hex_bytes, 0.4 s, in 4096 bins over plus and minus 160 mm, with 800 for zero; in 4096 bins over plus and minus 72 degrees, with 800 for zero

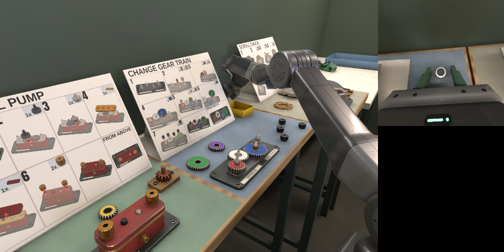R 134 421 1171, -48 79 39, 63 0 78, 47. Camera 442, 0 42 91, 100 1 0

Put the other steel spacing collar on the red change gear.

7F07FE8178047FE803F03
